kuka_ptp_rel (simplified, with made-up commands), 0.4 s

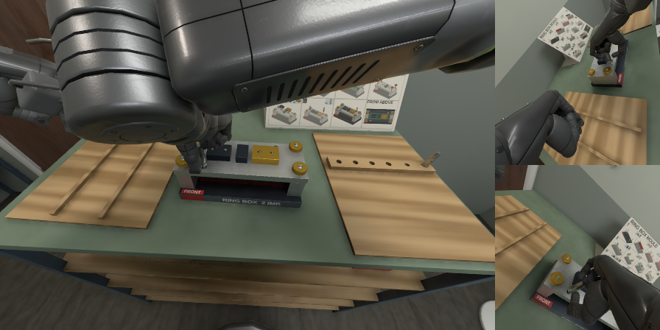R joints 148 7 -99 106 88 -87 106, 470 54 106, 9 -2 -100, 99 -15 9, 13, tips 18 27 106, 17 66 108, 6 44 70, -10 41 62, -22 40 56. L joints 128 64 -78 96 114 -84 -14, 508 281 153, 0 0 -100, -60 80 0, 0, tips 21 -44 80, 17 -47 124, 6 -43 75, -10 -41 67, -23 -38 60. Torso joints 113. Base. Head -4 30. Camera 226 -5 338, 69 -7 -72, -8 -100 2

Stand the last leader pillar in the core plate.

R: PTP_REL {A1 0.62, A2 8.95, A3 0.31, A4 5.74, A5 -0.41, A6 -0.49, A7 -3.19}
R: GRIP(12.8)
R: SET_middle({middle_x 0.0, middle_y -0.8, middle_z 2.2})
R: SET_ring({ring_x 0.0, ring_y -0.3, ring_z 1.4})
R: SET_little({little_x -0.2, little_y 0.0, little_z 1.0})
L: PTP_REL {A1 0.03, A2 -0.09, A3 -0.01, A4 0.03, A5 -0.04, A6 0.00, A7 0.10}
